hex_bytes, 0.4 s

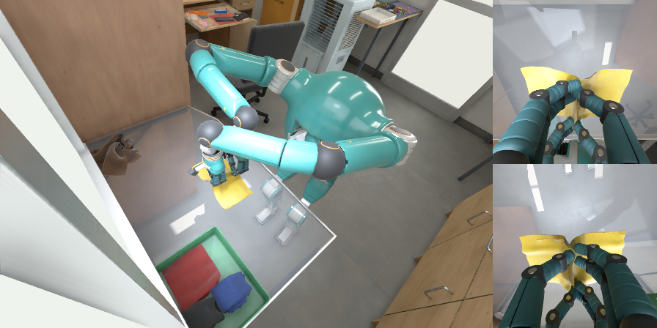R 40 683 513, -6 100 -4, 60 0 -80, 0, tips 0 -9 145, 12 7 145, -12 6 147. L -26 683 463, 6 100 6, -59 -1 80, 0, tips 0 4 145, 12 1 145, -12 -4 147. Base. Camera 1574, 9 78 62, 99 -12 0

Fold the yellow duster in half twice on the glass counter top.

7EC7FC67F7F67FB77CFFF8008008008008008008008008007C87E16857FB810781FFF800800800800800800800800800800800800
